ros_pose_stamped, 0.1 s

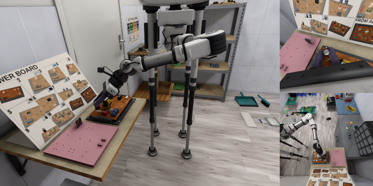R 663 -366 61, 28 -70 -66, -93 -37 -1, 23. Base. Camera 1258 -48 437, -87 -16 -47, -15 99 -6
pose: {position: {x: 0.6631, y: -0.3663, z: 0.0611}, orientation: {x: 0.753, y: -0.512, z: 0.343, w: 0.230}}
gripper: {position: 0.0233}
base: {forward: 0.0000, left: 0.0000, turn_left: 0.000}

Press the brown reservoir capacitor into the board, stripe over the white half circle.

pose: {position: {x: 0.6632, y: -0.3664, z: 0.0609}, orientation: {x: 0.754, y: -0.512, z: 0.343, w: 0.229}}
gripper: {position: 0.0141}
